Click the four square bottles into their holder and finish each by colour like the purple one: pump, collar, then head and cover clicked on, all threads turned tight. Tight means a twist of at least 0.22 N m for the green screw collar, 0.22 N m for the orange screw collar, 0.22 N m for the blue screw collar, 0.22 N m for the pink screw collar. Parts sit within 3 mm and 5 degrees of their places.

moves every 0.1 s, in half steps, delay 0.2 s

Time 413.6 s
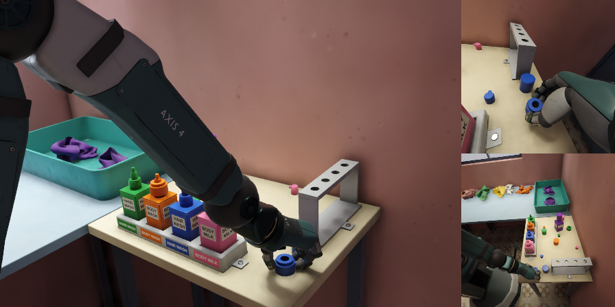C521 R515613411488591540598505520031t515523624i524568626m507570625e450499342

R499440502t500507499i500496499
R496418502500498500500m500497499
R492410505
R485408509500496500500
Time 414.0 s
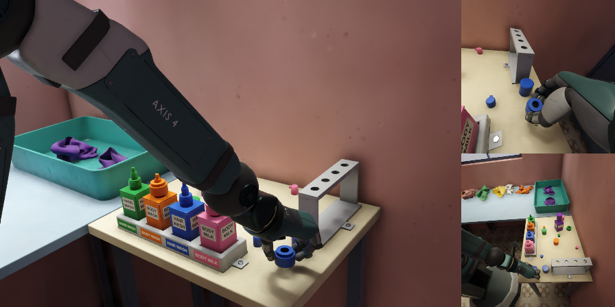C521 R515609411488591540598505520031t515523624i524568626m506570625e446498339

R478408512500494500500
R468410520498490499500
R455416528498484499500
R437434538498480499500
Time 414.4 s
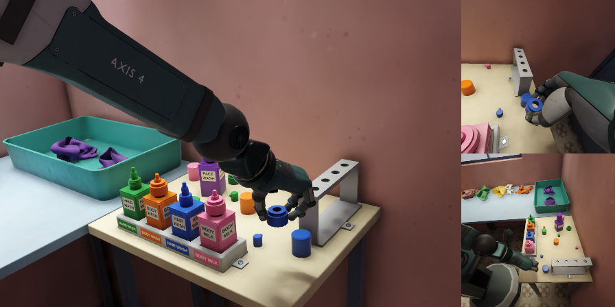C521 R512587412487591539597505522031t515523624i524567625m506570625e435495330

R422452547498476499500t501509498i499495499m500496499
R410468554497472498500t501510498m500495499
R405480558497468498500i499494499
R403492559497468498500t501510498
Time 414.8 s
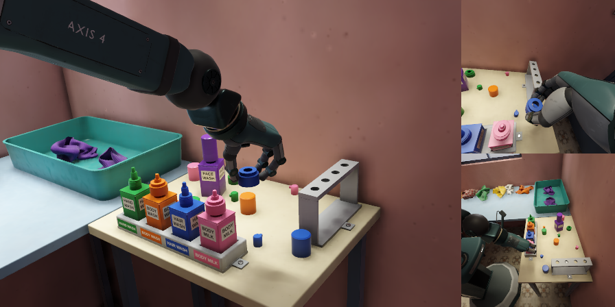C521 R499572419483592536593504536030t515523624i524567625m506570625e429495323

R408502555498472499500
R422520547500476500500
R438538536500482500500
R461538523500490500500
